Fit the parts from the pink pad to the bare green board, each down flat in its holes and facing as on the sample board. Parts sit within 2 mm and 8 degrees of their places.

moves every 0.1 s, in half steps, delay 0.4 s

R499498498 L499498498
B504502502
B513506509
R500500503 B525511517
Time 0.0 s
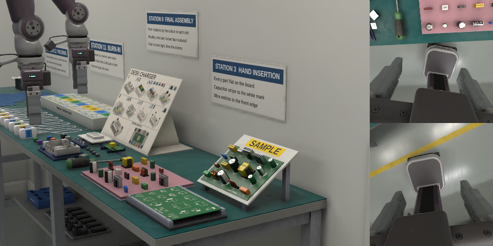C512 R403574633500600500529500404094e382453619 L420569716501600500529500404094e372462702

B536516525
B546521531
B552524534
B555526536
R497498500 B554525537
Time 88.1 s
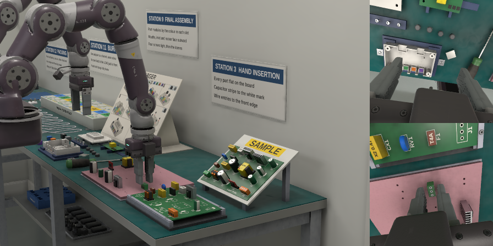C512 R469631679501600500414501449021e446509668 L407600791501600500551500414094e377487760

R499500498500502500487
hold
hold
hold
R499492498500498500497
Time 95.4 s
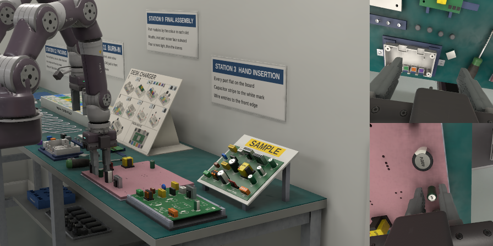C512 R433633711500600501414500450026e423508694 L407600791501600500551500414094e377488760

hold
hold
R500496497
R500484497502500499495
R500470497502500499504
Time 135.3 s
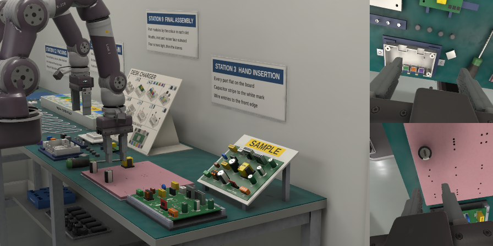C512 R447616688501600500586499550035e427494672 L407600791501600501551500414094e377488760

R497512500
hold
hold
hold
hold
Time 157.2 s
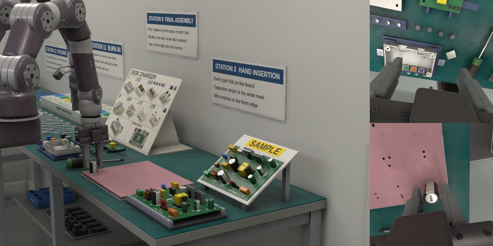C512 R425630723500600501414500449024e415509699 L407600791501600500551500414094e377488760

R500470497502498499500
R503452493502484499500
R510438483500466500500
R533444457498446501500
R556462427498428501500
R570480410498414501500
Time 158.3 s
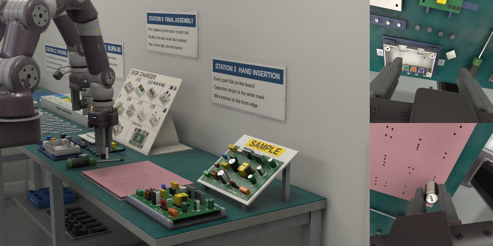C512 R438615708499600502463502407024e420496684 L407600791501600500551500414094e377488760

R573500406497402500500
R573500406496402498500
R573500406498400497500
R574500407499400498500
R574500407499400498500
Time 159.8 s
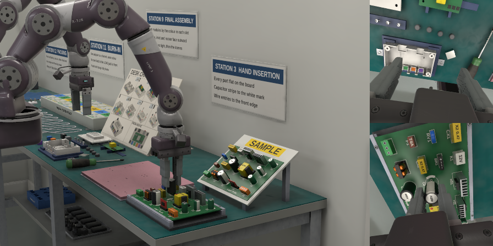C512 R490623644500600501587500550024e452506643 L407600790501600501551500414094e377488760

hold
hold
R496498501
hold
hold
R498498501
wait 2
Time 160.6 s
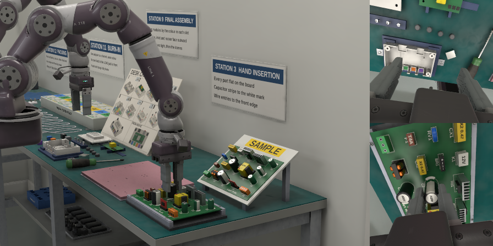C512 R490625644500600500586500551024e453509643 L407600790501600501551500414094e377488760

hold
R499502498
R499506498
R497508500
R497506500
R498506501
R498504501
hold
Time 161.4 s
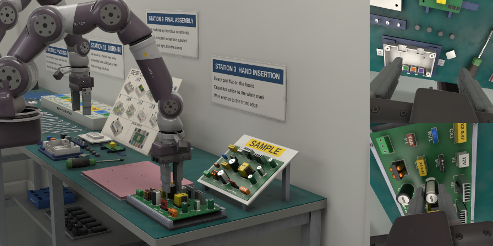C512 R490626644500600500586500551024e453509643 L407600790501600501551500414094e377488760

R499500498
hold
hold
R497500500499500498510
R497500500499500498508
hold
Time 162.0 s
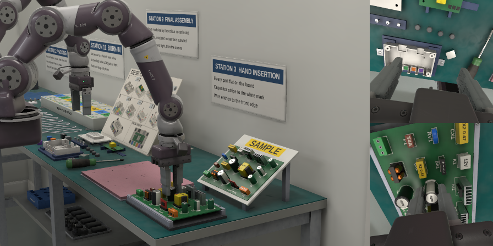C512 R490627644500600500586500551024e454511643 L407600791501600500551500414094e377488760

hold
R499490498
R499478498
R497460500
R497440500
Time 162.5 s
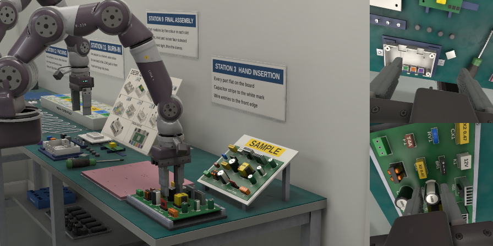C512 R490628644501600500586499551032e454511643 L407600790501600500551500414094e377488760

R501424494500500500540
R506414484500500500540
R513412466501500502540
R521416448501500502527
R528428433
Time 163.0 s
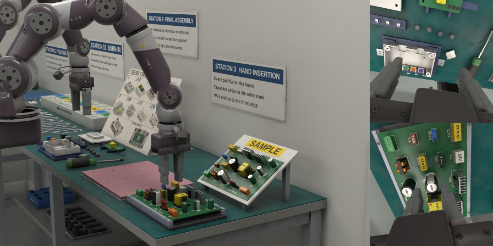C512 R490617644501600500586499551032e451504643 L407600790501600501551500414094e377488760

R529446425
R527464431
R521480448
R513488466
hold
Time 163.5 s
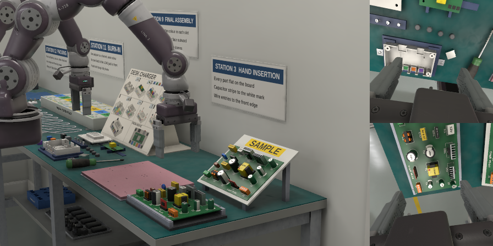C512 R495596631501600501586499551094e443493637 L407600790501600500551500414094e377488760

hold
hold
R497498500
hold
hold
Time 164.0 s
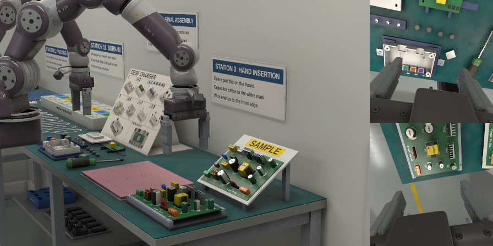C512 R499592622501600501586499551094e444494631 L407600790501600501551500414094e377488760

hold
hold
hold
hold
hold
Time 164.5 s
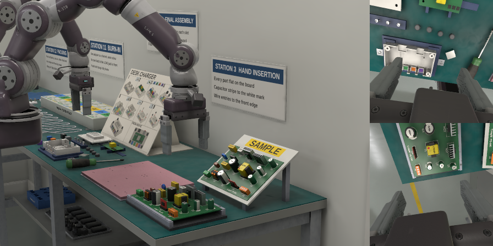C512 R499592621501600500586499551094e444494631 L407600790501600501551500414094e377488760

hold
hold
hold
hold
hold
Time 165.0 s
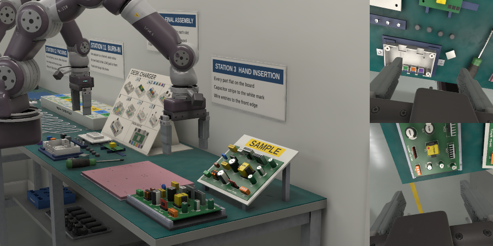C512 R499592622501600500586499551094e444494631 L407600790501600501551500414094e377488760

done
